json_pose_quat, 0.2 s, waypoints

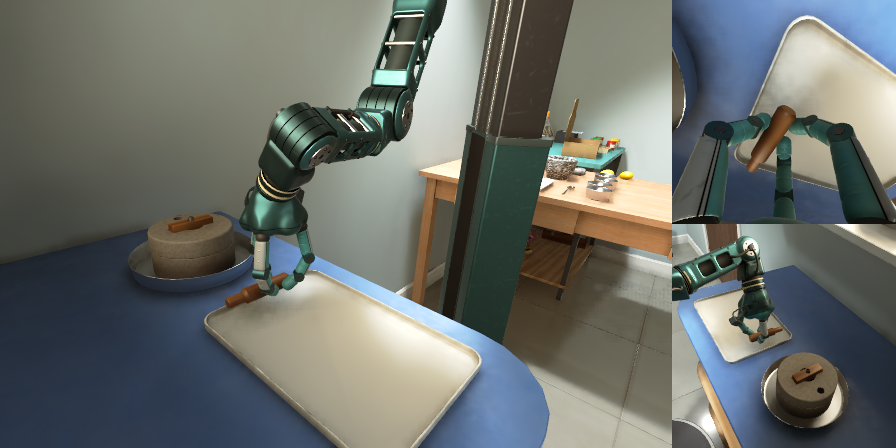R 312 370 45, -3 4 -100, -75 66 5, 22, tips 0 -26 154, 13 8 149, -14 8 149. Base. Camera 189 869 347, 6 -93 -36, -100 -8 3
{"arm": {"position": [0.312, 0.370, 0.045], "rotation": [0.004, 0.412, -0.911, -0.025], "gripper": 0.022, "thumb": [0.000, -0.026, 0.154], "index": [0.013, 0.008, 0.149], "middle": [-0.014, 0.008, 0.149]}, "base": [0.000, 0.000, 0.000]}

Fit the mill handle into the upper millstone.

{"arm": {"position": [0.327, 0.372, 0.055], "rotation": [0.006, 0.358, -0.930, -0.082], "gripper": 0.007, "thumb": [0.000, -0.007, 0.146], "index": [0.004, 0.002, 0.144], "middle": [-0.005, 0.003, 0.145]}, "base": [-0.001, 0.000, 0.000]}
